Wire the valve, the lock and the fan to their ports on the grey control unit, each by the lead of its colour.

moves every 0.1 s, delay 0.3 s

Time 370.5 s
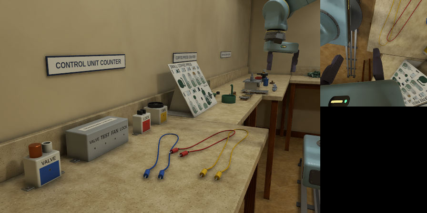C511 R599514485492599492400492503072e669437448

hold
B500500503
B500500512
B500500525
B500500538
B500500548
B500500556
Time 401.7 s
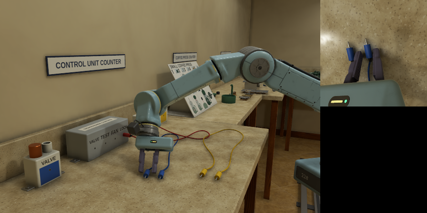C511 R491579418492582443401500515024e571506448

hold
R500501499500500499476
hold
hold
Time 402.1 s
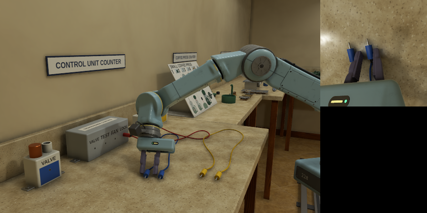C511 R492579418491582444401499515024e572506448

R499500500
hold
hold
R500499500
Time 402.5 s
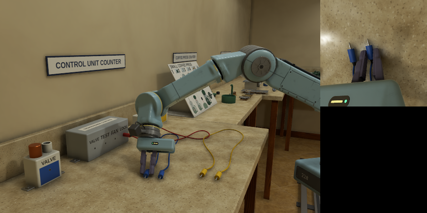C511 R492579417492582444401500515013e571506448

R500494501500501500500
R499488501500503500500
R498486502499507499500
R497489502499511498500
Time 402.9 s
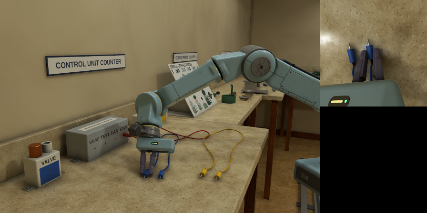C511 R492579418491582444401500515012e572506448

R496490503498515497500
R495488504498517497500
R494488507498518497500
R493490507498518497500
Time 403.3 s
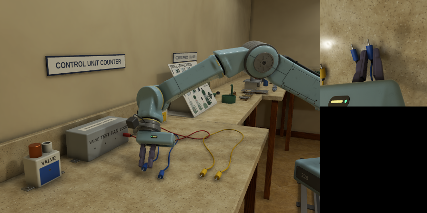C511 R491574418486582444404503528012e574501447

R492492507497518497500
R491492508497518497500
R491493509497518497500
R491493509497518498500
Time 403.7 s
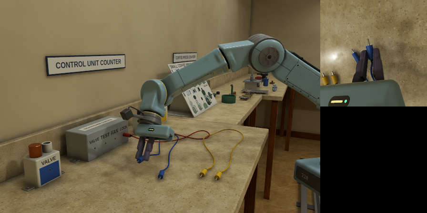C511 R488569421475581447415508553012e577497445

R491495509497517499500
R490496510497518498500
R490497510497518498500
R490497510496517499500
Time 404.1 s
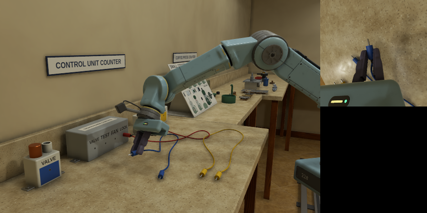C511 R484566425464580452433514573012e578496443

R490498511496518499500
R490499511497518499500
R489500510497518500500
R489500510496518500500
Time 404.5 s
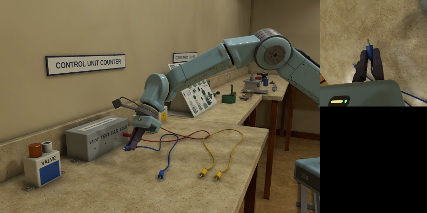C511 R479565429454578458456520587012e579496441

R490501511496517500500
R490501510496517500500
R490502510496518500500
R490503510497518501500
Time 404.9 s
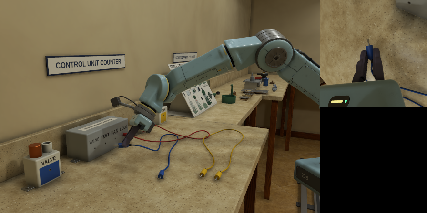C511 R474565434444577468482526595012e578497438

R491504509497517501500
R490505510496518501500
R490506509497518502500
R491507509497518502500
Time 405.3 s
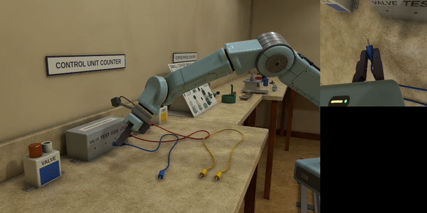C511 R470565438437575480507531595012e578501433

R493506506497515502500
R494506506498513501500
R495506504499510501500
R496506502499507501500
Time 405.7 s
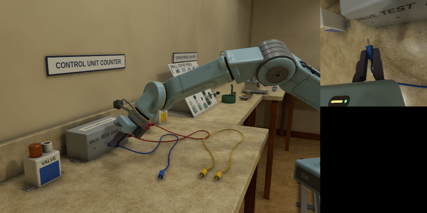C511 R466568443432573494531536588012e576507427

hold
R500500500
hold
hold
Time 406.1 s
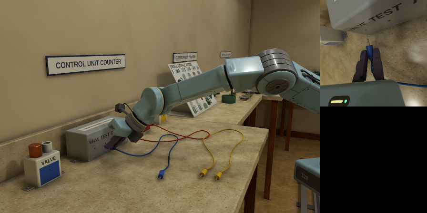C511 R464570444430572502542539582012e576511424

R498502500497500500500
R496503499494499500500
R493504499492499500500
R492504499492499500500
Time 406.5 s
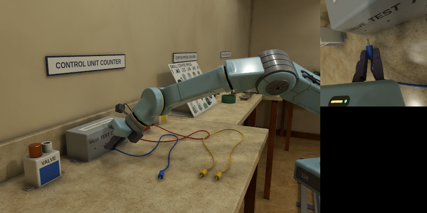C511 R464571444430572501542540581012e575511425

R491504500494498500500
R491503503496499500500
R492501504
R493500503499500500500
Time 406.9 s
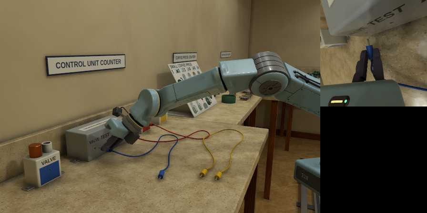C511 R460572444430571492541549577012e572513430

R493500503
R493500505
R493500505501500501500
R492499505501501501500
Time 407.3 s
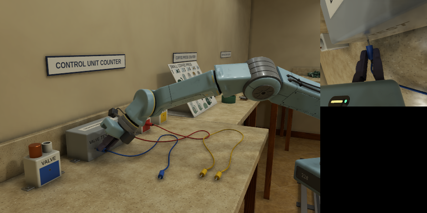C511 R457573445431571490540550576012e570517433

R491499506501502502500
R491499507
hold
R492498506
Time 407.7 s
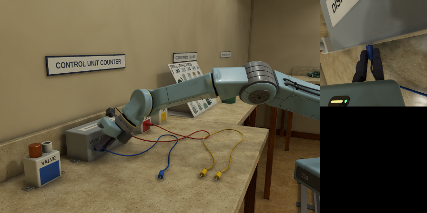C511 R455573446430571490540550576012e568520435

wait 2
R494499505
R497500503500501501500
R499500501
R501500500500501500500
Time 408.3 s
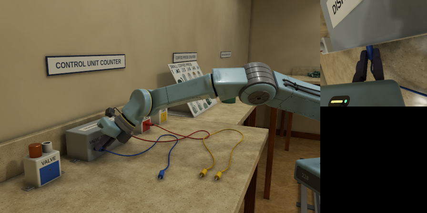C511 R455573446430571490540550577012e568519435

R502501500500500500500
hold
hold
R502500500500500499512
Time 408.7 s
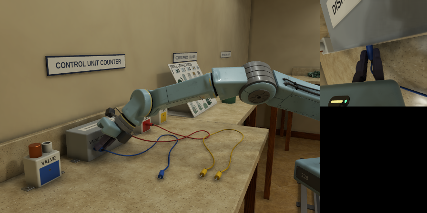C511 R455573446430571490540550576012e569519435

hold
R501500499
hold
hold
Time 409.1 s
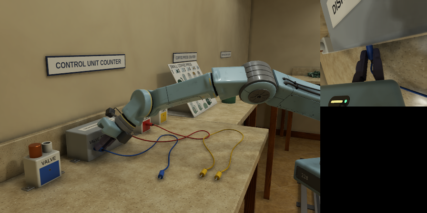C511 R455573446430571490540550577018e569518435

R500500500
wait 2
R506495501
R512489503
R513487502502495500500
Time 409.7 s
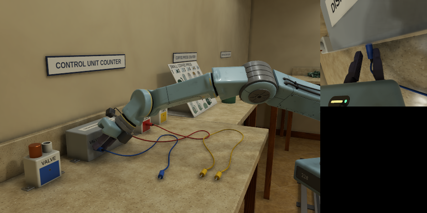C511 R455573446431571490540550577024e569519435

R511489500504489500500
R512491498505485500500
R514491497505483500500e506483508
R515494496505482500500
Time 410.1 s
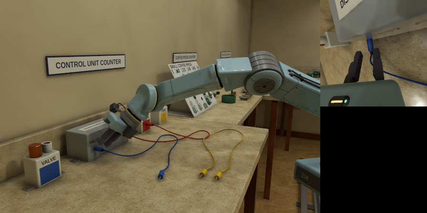C511 R460568446431571486534548581024e572510435

R515495496505483501500
R515496496505483501500
R515497495505482501500
R515499495505482502500
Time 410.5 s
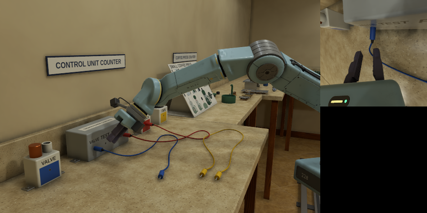C511 R467565445436572474511541590024e575502439

R516498494505482503500
R516499494505482503500
R516500494504483503500
R515500495504482503500
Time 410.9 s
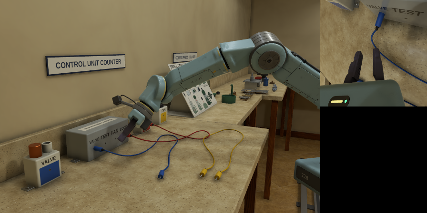C511 R474564442442573463484534593024e577497444

R515501495504482503500
R515501494504482504500
R516501493503483504500
R515502494503483504500
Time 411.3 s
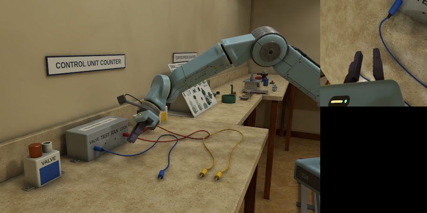C511 R480564440450573453458527587024e579493449

R515503494502482504500
R515502494502482505500
R515502493502482505500
R515503492502482505500
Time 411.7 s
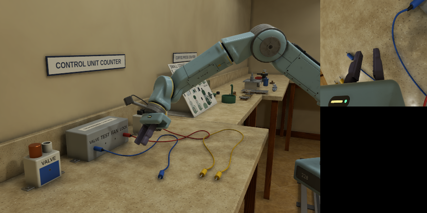C511 R487565437459572444435520573024e580491453

R515503493501483505500
R515503493501483505500
R514504493501483505500
R514506492500482505500
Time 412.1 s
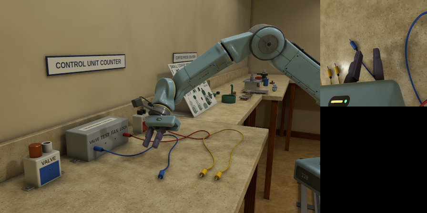C511 R494566434469570436416512553024e580490457

R513506492499482505500
R510505492499484504500
R508505493499487503500
R505504494499490503500
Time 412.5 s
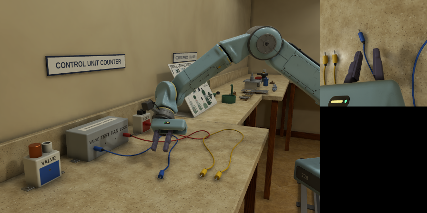C511 R500568431482568429404504529024e579491461

R502504496500493502500
hold
R500500499
hold
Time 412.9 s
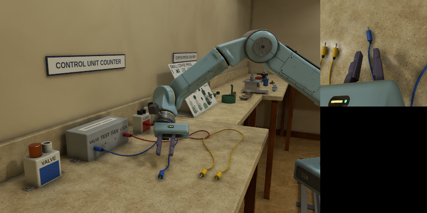C511 R503570428491567426401500513024e577494462

R500500500
R500501499
R499505495
R497509489500501500500
R496513485500502500500
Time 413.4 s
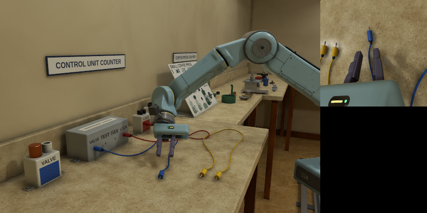C511 R503570428491567426401500512024e577494462

R497515483500503500500
R497514485
R498510489
R499505494
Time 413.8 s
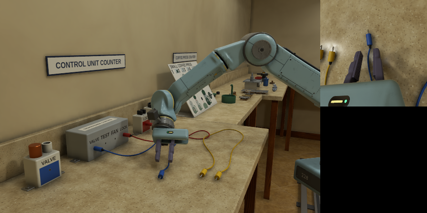C511 R502575423490567427401500514024e576497458

hold
R500500500
hold
hold
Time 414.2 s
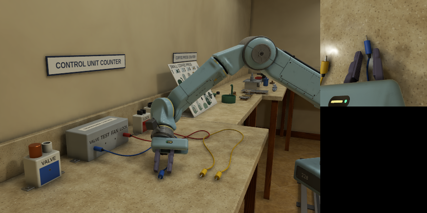C511 R501578419489567427401500516024e575499457

R501501499
R503502497500501501475
R502502497
hold
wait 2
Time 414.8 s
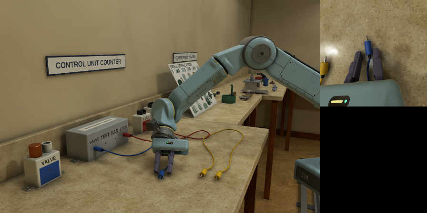C511 R502579418488567427401500516016e575498456

hold
hold
hold
R499494500499501499500
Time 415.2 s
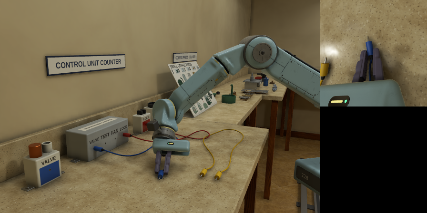C511 R502579418487567427401500516012e575498456

R498487499499503498500
R496484498499506496500
R495486497498510493500
R492488496497513491500
R490488495497515491500
R488489494496515491500
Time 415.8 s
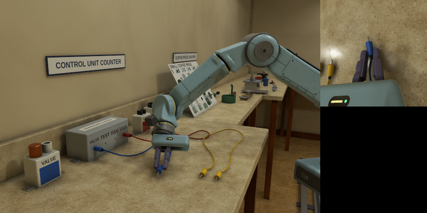C511 R500574417486567427403505523012e577495455

R486490493495515490500
R485492494495515490500
R485494493494515491500
R485494493494515492500
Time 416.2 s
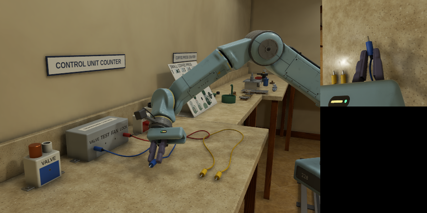C511 R496569415479565427412520544012e577495451

R483495493493516492500
R484496492493515493500
R483497493492515493500
R483498493492516493500
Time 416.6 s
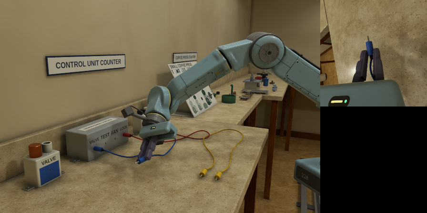C511 R489566412471563428428536560012e576497447

R483499492491516494500
R483498493491515495500
R483499494491515495500
R483500493491515495500
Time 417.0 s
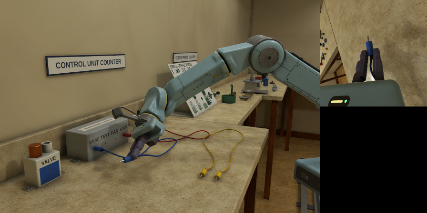C511 R482565408460558429449551569012e575500444

R483500493490515496500
R483501495490515497500
R482502495490516497500
R483501494490515498500
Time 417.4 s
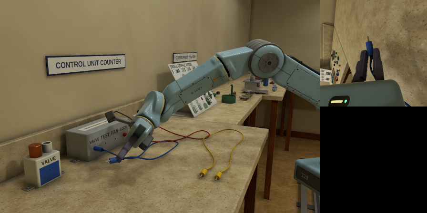C511 R474565405449552431470564571012e574504442

R483501494489516498500
R483503495489516499500
R483504495489515500500
R483503496489515500500
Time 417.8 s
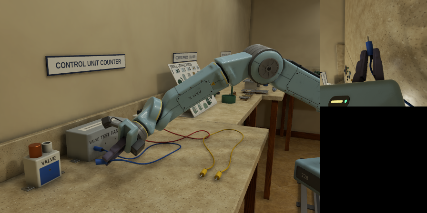C511 R466565403435544438489576565012e572507439

R482504497489516501500
R483504497490515502500e498517482
R484506497490515502500
R484506498490515503500
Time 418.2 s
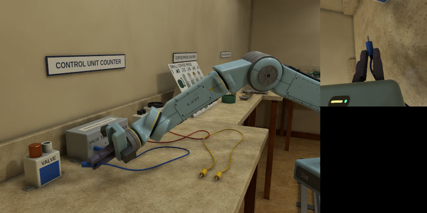C511 R459567401422535448504586551012e571513436

R484508499490515503500
R487508500492513503500
R491507502494511503500e503524475
R493507504496509503500e506527471
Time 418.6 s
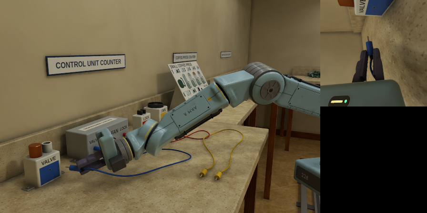C511 R451570400411526462512593535012e570523427

R495509505497506502500e506531471
R496506504498504501500e507532473
R498499497499502502500e508529476
R500496493e505519484
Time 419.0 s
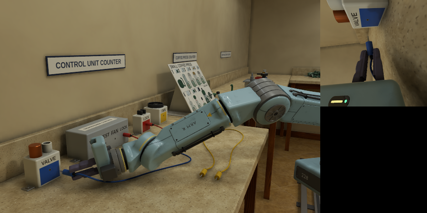C511 R447573401405520474513596525012e572534416

Re503508493
hold
hold
R494500502499500500500
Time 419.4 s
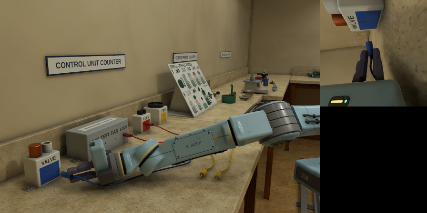C511 R447573400404517477512597523012e574542409

R489500505499501499500
R487501507
R489499505
R493500503
